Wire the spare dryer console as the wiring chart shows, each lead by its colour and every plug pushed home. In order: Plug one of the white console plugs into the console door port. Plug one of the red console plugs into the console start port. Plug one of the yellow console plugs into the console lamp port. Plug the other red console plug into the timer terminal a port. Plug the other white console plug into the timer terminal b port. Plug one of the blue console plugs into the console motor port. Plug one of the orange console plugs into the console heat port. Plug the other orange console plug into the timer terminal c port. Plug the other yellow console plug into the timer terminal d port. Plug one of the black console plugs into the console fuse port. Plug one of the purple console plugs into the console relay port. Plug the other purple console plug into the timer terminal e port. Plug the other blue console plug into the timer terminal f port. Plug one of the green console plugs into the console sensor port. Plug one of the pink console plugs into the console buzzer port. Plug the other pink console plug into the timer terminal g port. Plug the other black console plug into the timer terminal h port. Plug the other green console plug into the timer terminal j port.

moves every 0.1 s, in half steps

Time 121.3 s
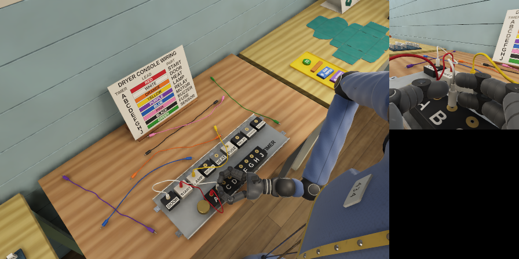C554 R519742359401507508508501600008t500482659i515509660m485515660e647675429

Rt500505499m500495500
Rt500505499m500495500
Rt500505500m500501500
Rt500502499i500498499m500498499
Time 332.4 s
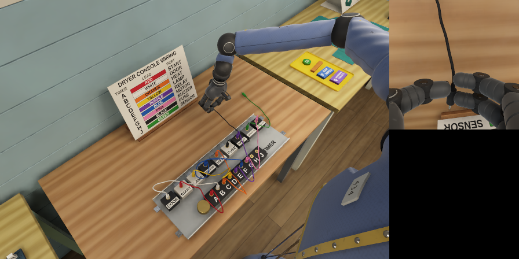C554 R516738460483598504418488444003t500484659i515508659m485511661e637631455

R528418425479560537500
R531436414473564538500
R533450412469564537500
R536462415463562536500
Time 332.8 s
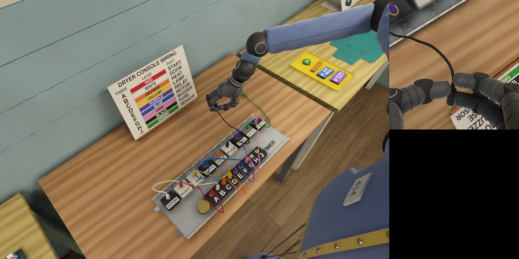C554 R521724443459591501409459489003t500484659i515508659m485511661e660613453

R535464421459562537500
R538464425457560537500
R542462428452556536500
R546462434448552537500
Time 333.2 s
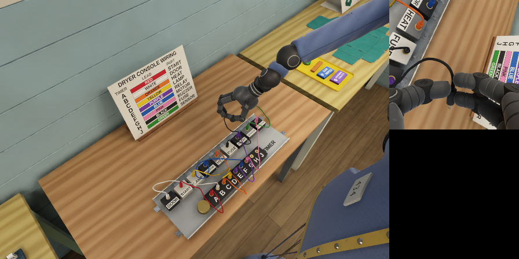C554 R529716428438578498428444542003t500484659i515508659m485511661e673591449

R548464437446550537500e531424481
R554468436444546538500e523446485
R558472435443542540500
R568482433441536541500
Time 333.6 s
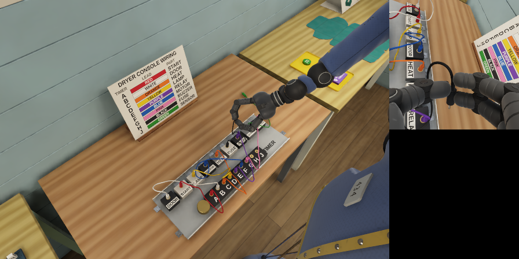C554 R539709414419559496464456582003t500484659i515508659m485511661e678578446

R571496430439530543500
R572522434442524545500
R568550441448518547500
R556570454466510544500
